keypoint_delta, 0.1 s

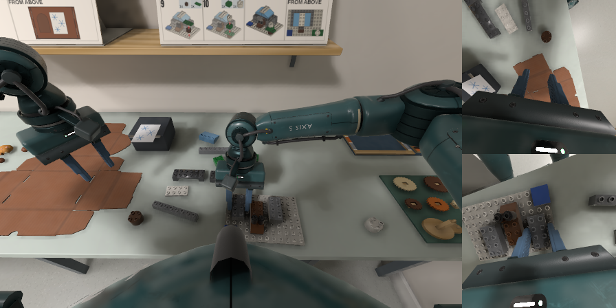R 20 427 231, -2 95 -30, -100 0 7, 34. L -291 299 249, 0 100 0, -62 0 -79, 38. Base. Head 0 46. Camera 454, 0 72 70, 100 0 0

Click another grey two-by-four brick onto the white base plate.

R500502500510501499489500500 L500499500 B500500500
